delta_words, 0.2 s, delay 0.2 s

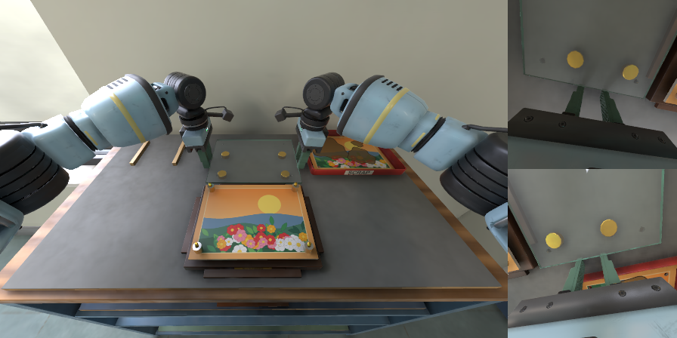R 141 366 418, -8 100 0, 0 0 100, 30. L -140 366 419, 7 100 -1, 0 -1 -100, 30. Base. Head 0 44. Camera 396, 0 69 72, 100 0 0

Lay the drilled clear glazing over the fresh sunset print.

R left 6 up 44 near 7 tipaway 0 close 1 L right 5 up 44 near 7 tipaway 0 close 1 B500500500 E499500
